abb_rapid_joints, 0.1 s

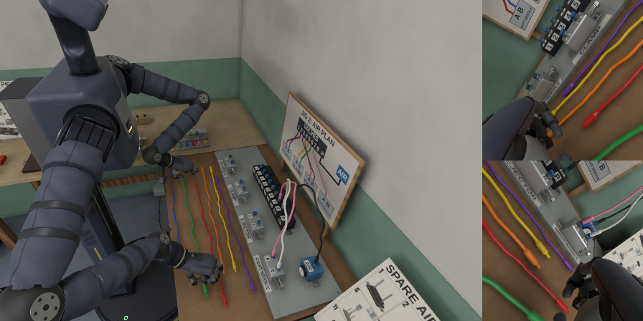R joints -35 76 -24 130 -20 -55 76, 316 -380 49, 12 -32 -94, 99 10 9, 10, tips 18 29 106, 18 65 108, 6 43 74, -10 40 66, -22 39 60. L joints 66 8 -135 127 27 -115 136, 275 112 53, 4 33 -94, -99 -10 -7, 11, tips 17 -28 107, 18 -65 108, 6 -43 74, -10 -40 66, -22 -39 60. Torso joints 788. Base. Camera 304 -762 843, 19 75 -63, 98 -21 4
T_ROB_R: MoveAbsJ [-34.9,76.4,-24.4,129.6,-20.2,-55.3,76.1], vmax, fine, tool0;
T_ROB_R: g_MoveTo 10.2;
T_ROB_R: Set_thumb [17.5,28.9,106.1];
T_ROB_R: Set_index [17.8,64.8,107.6];
T_ROB_R: Set_middle [6.3,43.5,74.0];
T_ROB_R: Set_ring [-9.7,39.9,65.6];
T_ROB_R: Set_little [-21.5,38.9,59.6];
T_ROB_L: MoveAbsJ [66.3,8.5,-134.6,127.2,27.5,-115.4,135.9], vmax, fine, tool0;
T_ROB_L: g_MoveTo 10.9;
T_ROB_L: Set_thumb [17.1,-28.5,106.5];
T_ROB_L: Set_index [17.6,-65.5,107.7];
T_ROB_L: Set_middle [6.3,-43.3,74.1];
T_ROB_L: Set_ring [-10.3,-40.2,66.1];
T_ROB_L: Set_little [-21.6,-39.0,59.9];
Set_torso [787.5];
Set_base [0.0,0.0,0.0];

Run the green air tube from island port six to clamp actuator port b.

T_ROB_R: MoveAbsJ [-36.4,77.6,-24.7,130.1,-21.1,-55.7,76.4], vmax, fine, tool0;
T_ROB_R: g_MoveTo 10.1;
T_ROB_R: Set_thumb [18.0,29.0,105.8];
T_ROB_R: Set_index [17.8,64.7,107.6];
T_ROB_R: Set_middle [6.3,43.2,73.8];
T_ROB_R: Set_little [-21.1,39.2,58.9];
T_ROB_L: MoveAbsJ [67.5,5.1,-139.8,128.2,31.0,-114.8,142.8], vmax, fine, tool0;
T_ROB_L: Set_index [17.6,-65.4,107.6];
T_ROB_L: Set_middle [6.3,-43.4,74.3];
T_ROB_L: Set_ring [-10.4,-40.4,66.1];
T_ROB_L: Set_little [-21.4,-39.0,60.0];
Set_torso [785.8];
